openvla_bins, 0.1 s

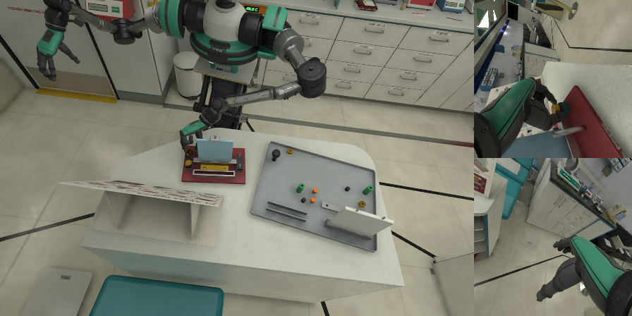R -657 -340 942, -8 54 84, -45 73 -52, 96, tips 15 -12 123, 21 106 124, 4 106 125, -13 107 122, -28 104 102. L -188 -31 982, -11 92 38, 99 9 8, 10, tips 19 -29 124, 17 -62 125, 7 -45 63, -10 -41 56, -22 -42 51. Base. Camera 868, 8 -55 -83

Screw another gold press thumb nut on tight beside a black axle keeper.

128 128 128 128 128 128 255 128 128 128 128 128 128 128 128 128 128 128 128 128 128 128 128 128 128 129 121 116 45 127 130 128 127 125 128 128 128 130 128 128 129 128 128 128 128 128 128
